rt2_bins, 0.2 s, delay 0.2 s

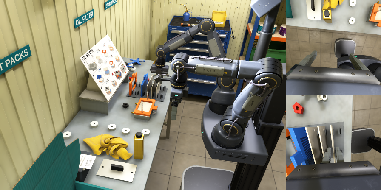R 474 -294 99, 0 0 -100, -100 8 0, 16. L 341 280 291, 0 0 -100, -6 -100 0, 110. Base. Camera 337 1165 918, 14 -83 -54, -98 -18 2

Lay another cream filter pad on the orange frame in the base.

0 128 128 128 128 128 128 255 128 128 128 128 128 128 0 128 128 128
